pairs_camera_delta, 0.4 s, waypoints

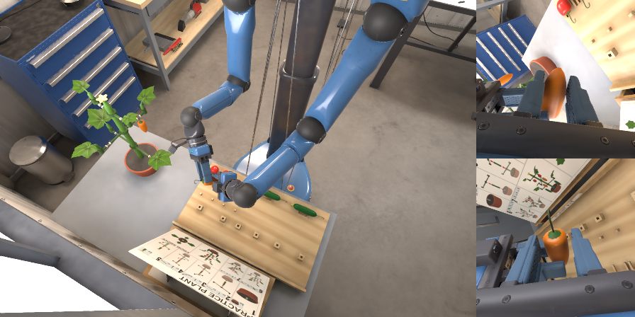R -118 70 959, 20 96 22, -45 -11 88, 42. L -80 83 974, -44 -11 89, -3 99 11, 31. Base. Camera 1158, -2 -49 -87

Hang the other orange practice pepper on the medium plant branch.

R: position x=+2 y=+11 z=+2 rotation rx=+0.1 ry=+0.2 rz=+0.1 | L: position x=+0 y=+0 z=+0 grip=-31 | base forward=+0 left=+0 turn_left=+0.0
